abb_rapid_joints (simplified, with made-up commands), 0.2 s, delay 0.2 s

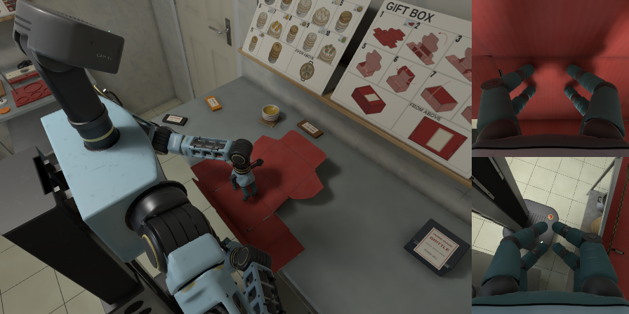R joints -15 74 -45 132 73 -40 15, 174 -137 843, -14 62 -78, 95 31 8, 5, tips 19 -11 131, 19 10 131, -19 10 131, -19 -11 131. L joints 27 11 -56 89 28 -96 142, 395 23 817, 0 0 -100, -5 -100 0, 45, tips 19 31 131, 19 -30 131, -19 -32 131, -19 30 131. Torso joints 781. Base. Camera 45 -478 1703, 36 56 -75, 80 -60 -6
T_ROB_R: MoveAbsJ [-14.7,73.7,-44.9,131.6,72.9,-40.0,15.1], v10, fine, tool0;
T_ROB_R: g_MoveTo 5.0;
T_ROB_R: Set_thumb [18.6,-11.1,131.5];
T_ROB_R: Set_index [18.6,10.1,130.7];
T_ROB_R: Set_middle [-18.6,10.5,130.9];
T_ROB_R: Set_ring [-18.6,-11.0,131.3];
T_ROB_L: MoveAbsJ [26.5,10.7,-55.6,89.2,27.9,-95.8,141.6], v10, fine, tool0;
T_ROB_L: g_MoveTo 44.7;
T_ROB_L: Set_thumb [18.7,30.5,130.6];
T_ROB_L: Set_index [18.6,-30.4,130.6];
T_ROB_L: Set_middle [-18.6,-31.6,131.0];
T_ROB_L: Set_ring [-18.6,30.2,131.0];
Set_torso [780.9];
Set_base [0.0,0.0,0.0];

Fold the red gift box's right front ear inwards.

T_ROB_R: MoveAbsJ [-35.1,77.2,-33.6,117.6,139.7,-28.3,-40.6], v500, fine, tool0;
T_ROB_R: Set_thumb [18.5,-11.1,130.8];
T_ROB_R: Set_index [18.6,10.3,130.9];
T_ROB_R: Set_middle [-18.6,10.0,131.0];
T_ROB_R: Set_ring [-18.6,-10.9,131.2];
T_ROB_L: MoveAbsJ [26.0,11.1,-55.7,88.8,27.6,-94.7,141.5], v20, fine, tool0;
T_ROB_L: g_MoveTo 44.8;
T_ROB_L: Set_thumb [18.7,30.6,130.6];
T_ROB_L: Set_index [18.6,-30.4,131.5];
T_ROB_L: Set_middle [-18.6,-36.7,132.0];
T_ROB_L: Set_ring [-18.6,32.0,131.9];
Set_base [0.1,-0.2,0.0];
